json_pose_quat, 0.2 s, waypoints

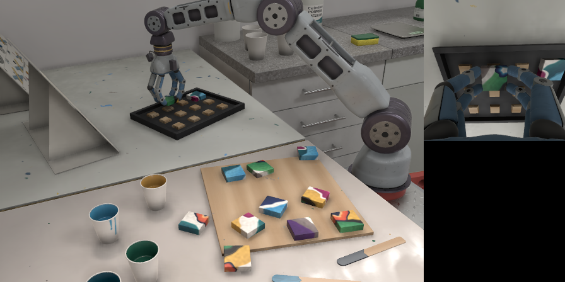R 815 -471 952, 0 0 -100, -91 -42 0, 44, tips 18 -30 146, 18 30 146, -18 30 146, -18 -30 146. Camera 1116 843 1484, -29 -84 -47, -94 34 -5
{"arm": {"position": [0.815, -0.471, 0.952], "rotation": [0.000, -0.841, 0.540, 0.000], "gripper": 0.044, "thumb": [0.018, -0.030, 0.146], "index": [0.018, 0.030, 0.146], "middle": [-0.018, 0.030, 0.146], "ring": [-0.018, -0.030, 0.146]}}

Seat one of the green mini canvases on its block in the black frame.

{"arm": {"position": [0.816, -0.475, 0.946], "rotation": [-0.001, -0.840, 0.542, -0.004], "gripper": 0.029, "thumb": [0.018, -0.027, 0.145], "index": [0.018, 0.025, 0.145], "middle": [-0.018, 0.023, 0.145], "ring": [-0.018, -0.024, 0.145]}}
